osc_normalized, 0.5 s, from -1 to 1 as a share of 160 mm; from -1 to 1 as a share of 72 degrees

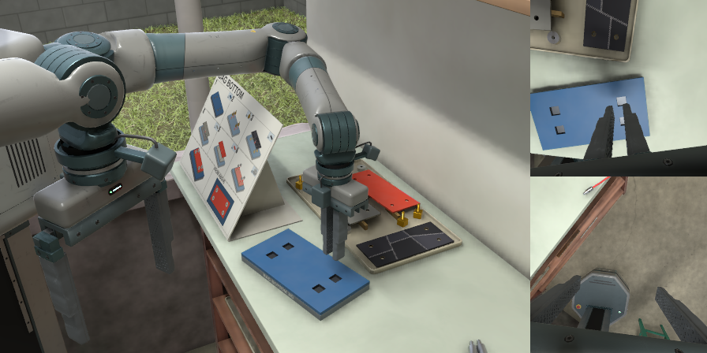R 512 -103 352, 0 0 -100, 0 -100 0, 128. L 518 400 89, 0 -1 -100, 96 -29 0, 16. Camera 969 -434 809, -51 70 -50, 82 56 -5

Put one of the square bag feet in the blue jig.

[0.000, 0.000, 0.000, 0.000, 0.000, 0.000, -1.00, 0.108, 0.717, 0.002, 0.003, -0.003, 0.006, 0.75]
